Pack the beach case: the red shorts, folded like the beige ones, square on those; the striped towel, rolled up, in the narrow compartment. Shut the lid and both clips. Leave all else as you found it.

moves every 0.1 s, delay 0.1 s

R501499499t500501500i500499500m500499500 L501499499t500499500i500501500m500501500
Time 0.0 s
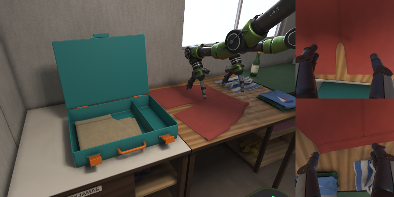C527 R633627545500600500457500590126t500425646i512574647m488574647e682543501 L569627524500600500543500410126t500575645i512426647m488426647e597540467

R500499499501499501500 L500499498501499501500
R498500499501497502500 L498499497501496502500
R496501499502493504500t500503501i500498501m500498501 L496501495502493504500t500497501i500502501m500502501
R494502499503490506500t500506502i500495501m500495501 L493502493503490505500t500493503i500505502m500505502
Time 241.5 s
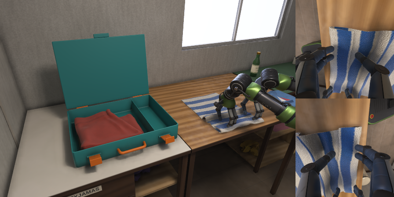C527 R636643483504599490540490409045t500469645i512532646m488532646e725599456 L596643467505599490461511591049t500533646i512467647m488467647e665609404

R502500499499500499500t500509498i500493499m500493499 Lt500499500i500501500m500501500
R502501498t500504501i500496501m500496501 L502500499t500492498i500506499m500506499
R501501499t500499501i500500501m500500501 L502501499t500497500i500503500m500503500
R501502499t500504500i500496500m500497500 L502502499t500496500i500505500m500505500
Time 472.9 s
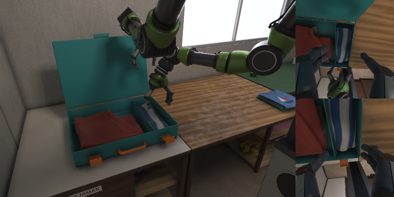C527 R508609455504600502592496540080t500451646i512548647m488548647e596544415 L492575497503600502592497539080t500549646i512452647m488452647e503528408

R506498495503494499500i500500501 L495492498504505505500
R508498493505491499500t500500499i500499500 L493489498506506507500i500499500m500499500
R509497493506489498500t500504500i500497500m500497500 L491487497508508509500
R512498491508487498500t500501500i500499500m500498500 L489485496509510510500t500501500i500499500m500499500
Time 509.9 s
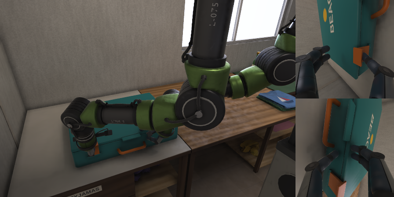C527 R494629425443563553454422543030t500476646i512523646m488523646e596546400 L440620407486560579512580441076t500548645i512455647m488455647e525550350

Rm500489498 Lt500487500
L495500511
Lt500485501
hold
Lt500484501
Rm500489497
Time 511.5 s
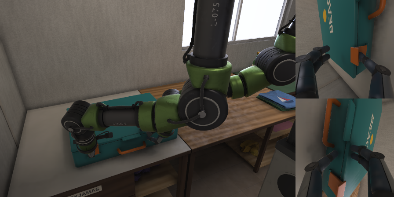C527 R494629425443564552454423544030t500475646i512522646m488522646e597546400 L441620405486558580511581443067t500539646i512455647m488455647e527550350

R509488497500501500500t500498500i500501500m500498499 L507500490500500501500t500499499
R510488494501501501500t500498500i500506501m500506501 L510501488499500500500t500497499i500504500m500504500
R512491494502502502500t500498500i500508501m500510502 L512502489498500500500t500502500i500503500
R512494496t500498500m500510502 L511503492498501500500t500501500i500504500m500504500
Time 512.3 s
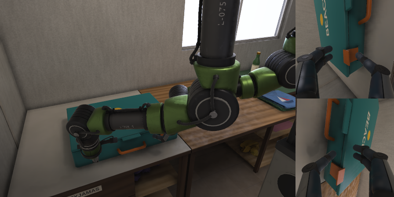C527 R500624424444563554455422544042t500470645i512529646m488529647e606548399 L446622400487560579510580441054t500534645i512462647m488462647e532549349

R520498505501501501500t500496500i500504500m500504500 L517502505498502500500t500502501i500503500m500503500
R518497506501501501500t500496500i500504500m500504500 L518502506t500496500i500503500m500503500
R517497507501502501500i500504500m500504500 L517501507t500490498i500507499m500507499
R515497507501502501500t500496500i500504500m500504500 L517501509499501500500t500499500i500505500m500505500
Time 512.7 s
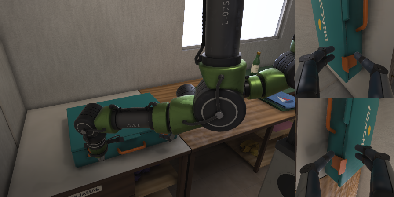C527 R507623426444562555456421544051t500465645i512533646m488534647e613549399 L452623402488562578509579439047t500531645i512467646m488467647e536549347

R514497507501502501500t500496500i500504500m500504500 L517501510t500499500i500502500m500503500
R512497507502502501500t500496500i500504500m500504500 L517501510499501499500t500502501i500502501m500502501
R510496507502502502500t500496500i500504500m500504500 L515501510t500498500i500501500m500501500
R508496507t500496500i500504500m500504500 L513502509499502500500t500493498i500505499m500505499
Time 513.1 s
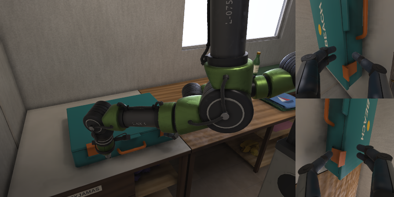C527 R512622429444560557458420544060t500461645i512538646m488538647e618550399 L457624406489563577509578438038t500527645i512471646m488472647e538548345

R505496508501501502500t500496500i500504500m500504500 L510505510t500499500i500501500m500502500
R502496509t500496500i500504500m500504500 L507507510499502500500t500494499i500506499m500507499
R499497510501500501500i500504500 L505510509t500502502i500502501m500502501
R497497511m500502500 L504512506499501500500t500497500i500502500m500503500
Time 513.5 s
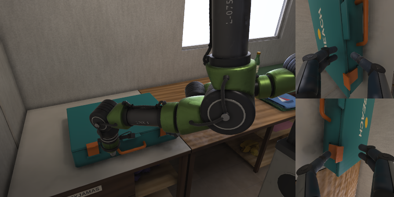C527 R514621432444558559460419543069t500456645i512542646m488542647e620550399 L461626409491564576508577437031t500523644i512474646m488476646e539548344

R497498510 L503513503t500492498i500506499m500506499
R498498508m500501500 L502511501t500501500i500501500m500499500
Lm500499500
L502506500i500500501
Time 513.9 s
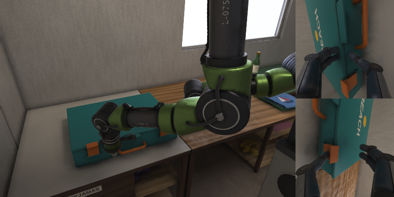C527 R512620435444558559461418542073t500455645i512545646m488544647e619549399 L461629411491564576507577436024t500518644i512477646m488477646e537548344

Lt500503501
R499500501 Lm500503500
Li500504500m500504500
Li500505500m500505500
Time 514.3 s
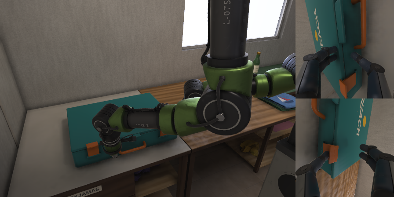C527 R512620435444558559461418542073t500454645i512545646m488544647e619550399 L462630411491564577507577437033t500524645i512474647m488474646e537548344

R500499502 Li500506500
R499499503 Lm500506500
R498499505 Li500507499m500506500
R498500505 Lm500507500
R498500506 Li500507499
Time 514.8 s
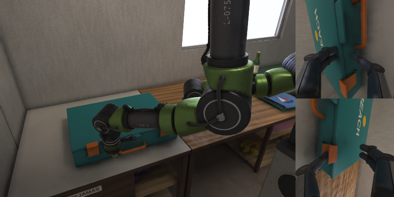C527 R512620436444558559461419543075t500453645i512545646m488544647e619550399 L462630411491563577507577437033t500524646i512474647m488474647e537548344

R497500507 Li500508499m500507499
R497500508t500503500 Lm500508499
R497500508t500504501
Rt500505501 Li500509498m500508498
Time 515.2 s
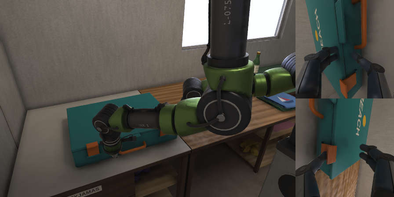C527 R512620437444559558460419543077t500451645i512545646m488544647e618549399 L462629411491563577507577437032t500524646i512475647m488475647e537548344

R497500507t500506501 Lm500509498
Rt500508501
Li500509498
Rt500509501 Li500510498m500509498
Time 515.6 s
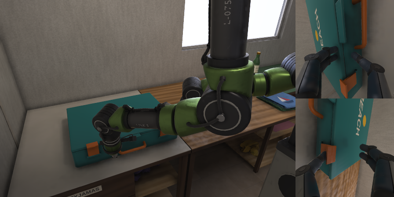C527 R512619437444559558460420544077t500450645i512545646m488544647e618549399 L462629411491563577507577437032t500524646i512475647m488475647e537548344

R498501507503500501500t500510501
R497501508t500511501 Li500510497m500510497
R496501510
R495500511t500511501 Li500511497
R495500512
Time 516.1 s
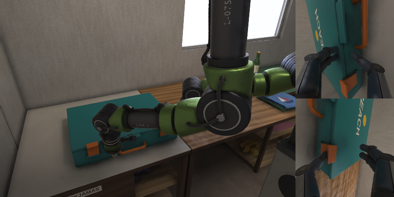C527 R512620437444559558460420544076t500451645i512545646m488544647e617549399 L462629411491563577507577437031t500524646i512476647m488476647e537548344

Rt500512501
Rt500513500 Lm500510498
Rt500514500 Li500511497
Rt500515500
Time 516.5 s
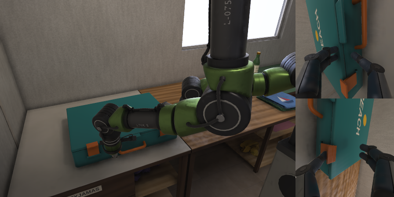C527 R512619438445560558460420545077t500451645i512545646m488544647e617549399 L462629411491563577507577437031t500524646i512476647m488476647e537548344

Lm500511497
Rt500515500
Rt500516500
R496500507 Li500512497
R497500505t500516500
R499500500t500517500
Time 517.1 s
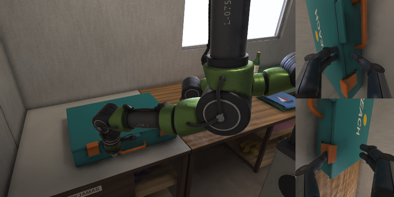C527 R512620438445560558460420544075t500452645i512545646m488544647e617549399 L462629411491563577507577437031t500524646i512476647m488476647e537548344

R501500495 Li500512496m500511497
R502500491t500512500i500502500m500503500 L501504499t500502500i500509497m500509497
R502498489501499500500t500509500 L501502498497500499500i500509497m500508497
R502497489500500499500t500502500i500504500m500505500 L501499496t500505500i500505498m500505498
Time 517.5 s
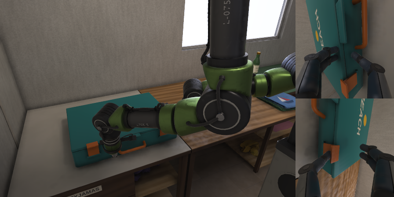C527 R512620436444558559461419543068t500461646i512546646m488546647e618550399 L462629411491563577507577437031t500525646i512477646m488477646e537548344

R501496488499500498500t500498500 L500495494497500499500m500504498
R500496488498500498500t500496500i500503500 L499491492497500499500t500505500i500500499m500499499
R500495489498500498500t500492500i500504500m500504500 L498487491i500497499m500497500
R500495491498500498500t500489500m500503500 L498486492498500500500t500505500i500490501m500490502
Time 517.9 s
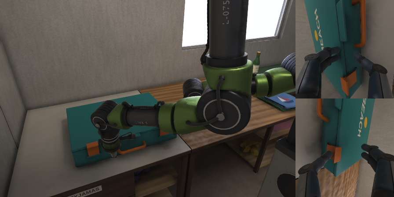C527 R512619432445560558459420544074t500458646i512549646m488550647e619550399 L461627410492566575508575434034t500530646i512479645m488478645e537548344

R500496493498500499500t500488499i500504500m500504500 L499489494498500500500i500489502m500490502
R500497495498500499500t500491499i500504500m500504500 L499492496498500500500t500505500i500489502m500489501
R499497497498500498500t500494499i500504500 L500494497498500500500t500504500
R499496497498500498500t500495500i500505500m500504500 L499494497498500500500t500505500i500493500m500493500
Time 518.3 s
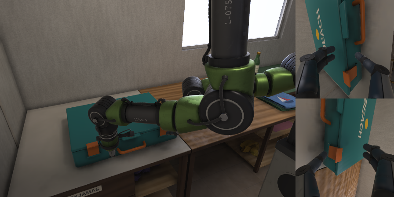C527 R512618430446563557458422546091t500446645i512554647m488554647e618550399 L460624408492568573508574433051t500535646i512467647m488467647e538548344

R499496497498500498500t500496500 L500494497498500500500t500504500
R499495496498500499500t500496500i500504500m500504500 L500494497498500500500t500506500i500494500m500494500
R498495496498500499500 L500494497498500500500t500504500
R498494496498500499500t500496500i500503500m500504500 L500494497498500500500t500505500i500494500m500494500
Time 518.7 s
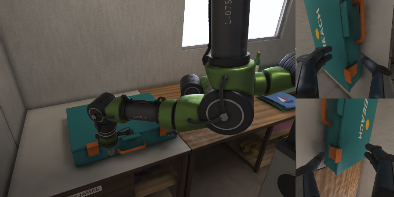C527 R511616429448565555456424548100t500441645i512559647m488558647e617549399 L460622407492570571508572431063t500541646i512460647m488460647e539548344

R498494497498500498500 L499493497498499500500i500496500m500496500
R499494497t500496500i500504500m500504500 L499493497498499500500t500505500i500495500m500495500
R498494497499500498500i500503500 L499493497
R498494496498500498500t500497500i500504500m500503500 L499493497498500499500t500506500i500494500m500495500
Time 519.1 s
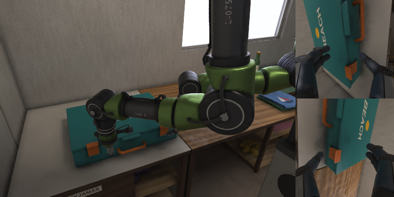C527 R510615428449567554454426549108t500436645i512562647m488562647e616549399 L459620406492572569509570429074t500546646i512455647m488455647e539548343

R498493496 L499493497t500504500i500496500m500496500
R498493496498500499500t500497500i500503500m500503500 L499493497498500500500t500505500i500494500m500494500
R498493496498500499500i500502500 L499493496498500500500i500496500
R498492496498500498500t500497500i500503500m500504500 L500492496498500500500t500505500i500495500m500494500
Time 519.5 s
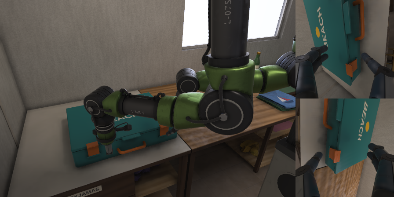C527 R509612426450569552453428551115t500433645i512566647m488566647e614549399 L459618405492573568509568428085t500552646i512449647m488449647e538548344

R499493496 L499492496498500500500i500496500m500496500
R499493497499500498500t500497500i500503500m500503500 L499492497498500500500t500506500i500495500m500495500
R499493497498500498500 L499493497498500500500
R498493497t500496500i500503500m500503500 L499492497498500500500t500506500i500495500m500495500
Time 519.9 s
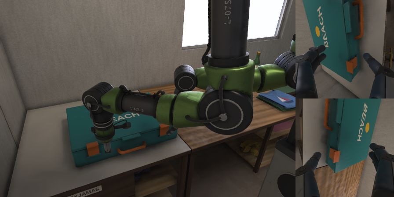C527 R509610425452572551451430552123t500430645i512569647m488570647e613549399 L458615403492575566510566426096t500557646i512444647m488444647e538548344

R498493496498500499500 L499492496498499500500i500496500
R499493496498500499500t500497500i500503500m500503500 L499492495498499500500t500505500i500494500m500495500
R500493495498500498500 L499492495498499500500m500496500
R500492494497500497500 L499489494497500500500t500505500i500495500m500494500
